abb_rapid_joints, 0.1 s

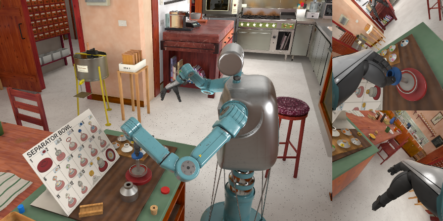R joints 63 43 -35 128 47 -109 52, 486 -219 1011, 0 0 -100, 100 0 0, 96, tips 15 -12 123, 21 106 124, 4 106 125. L joints 50 49 -14 94 87 -95 -46, 503 320 964, 4 -1 -100, -33 94 -3, 22, tips 15 -28 124, 21 -65 125, 4 -66 125. Torso joints 262. Base. Camera 54 1303 1697, 26 -86 -44, -96 -29 -1
T_ROB_R: MoveAbsJ [62.5,43.0,-34.5,128.0,47.4,-108.6,52.0], vmax, fine, tool0;
T_ROB_R: g_MoveTo 96.0;
T_ROB_R: Set_thumb [15.0,-12.0,123.1];
T_ROB_R: Set_index [21.2,105.6,124.3];
T_ROB_R: Set_middle [4.0,106.3,125.3];
T_ROB_L: MoveAbsJ [49.7,49.3,-13.9,94.5,87.4,-95.3,-46.5], vmax, fine, tool0;
T_ROB_L: g_MoveTo 22.4;
T_ROB_L: Set_thumb [15.3,-27.8,124.1];
T_ROB_L: Set_index [21.4,-64.7,125.5];
T_ROB_L: Set_middle [3.8,-65.7,125.1];
Set_torso [261.8];
Set_base [0.0,0.0,0.0];

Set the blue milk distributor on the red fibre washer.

T_ROB_L: MoveAbsJ [47.7,49.5,-13.1,95.3,87.0,-93.7,-47.5], vmax, fine, tool0;
T_ROB_L: g_MoveTo 8.0;
T_ROB_L: Set_thumb [16.3,-38.7,121.4];
T_ROB_L: Set_index [20.9,-57.3,123.5];
T_ROB_L: Set_middle [3.9,-62.4,124.1];
Set_base [0.0,0.2,0.0];
